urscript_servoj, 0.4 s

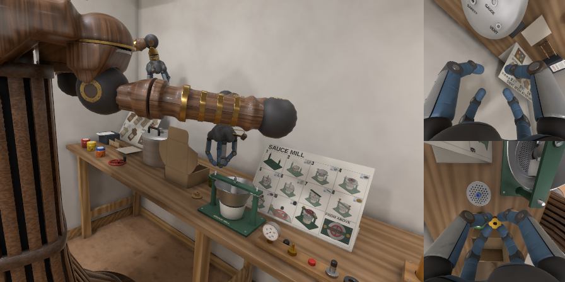R joints 43 85 -91 117 85 -91 -75, 596 -125 946, 1 0 -100, -86 51 -1, 22, tips 0 -19 179, 22 0 179, 0 22 179, -20 1 178. L joints 83 100 -66 110 91 -98 40, 607 546 1229, 29 17 -94, -93 -17 -32, 69, tips 0 45 179, 45 0 179, 0 -44 179, -44 0 178. Torso joints 282. Base. Camera -71 -902 1304, 60 76 -25, 80 -60 8
servoj([0.7443, 1.4915, -1.5840, 2.0375, 1.4818, -1.5890, -1.3152]) # right
rq_move(227) # right
set_thumb([0.000, -0.019, 0.179]) # right
set_index([0.022, 0.000, 0.179]) # right
set_middle([0.000, 0.022, 0.179]) # right
set_ring([-0.020, 0.001, 0.178]) # right
servoj([1.4532, 1.7528, -1.1558, 1.9239, 1.5898, -1.7093, 0.6957]) # left
rq_move(164) # left
set_thumb([0.000, 0.045, 0.179]) # left
set_index([0.045, 0.000, 0.179]) # left
set_middle([0.000, -0.044, 0.179]) # left
set_ring([-0.044, 0.000, 0.178]) # left
set_torso([0.282])
set_base([0.000, 0.000, 0.0000])

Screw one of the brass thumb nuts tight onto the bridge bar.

servoj([0.8292, 1.5330, -1.5499, 2.1435, 1.5413, -1.6041, -1.7582]) # right
rq_move(245) # right
set_thumb([0.000, -0.005, 0.172]) # right
set_index([0.004, 0.000, 0.170]) # right
set_middle([0.000, 0.003, 0.169]) # right
set_ring([-0.004, 0.000, 0.169]) # right
servoj([1.4528, 1.7541, -1.1548, 1.9225, 1.5906, -1.7100, 0.6951]) # left
rq_move(165) # left
set_thumb([0.000, 0.044, 0.179]) # left
set_index([0.045, 0.000, 0.178]) # left
set_middle([0.000, -0.045, 0.178]) # left
set_ring([-0.044, 0.000, 0.179]) # left
set_torso([0.281])
set_base([0.000, 0.000, -0.0003])
